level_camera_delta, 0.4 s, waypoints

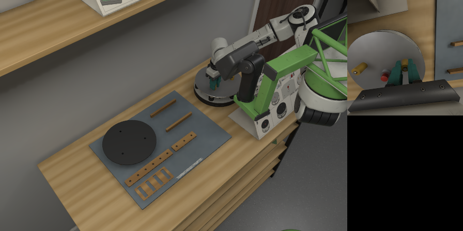R 189 1027 1033, 0 100 0, -75 0 -66, 19. Base. Camera 1120, -1 77 63, 100 1 0

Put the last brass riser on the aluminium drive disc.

R500499500500500500512 B500500500
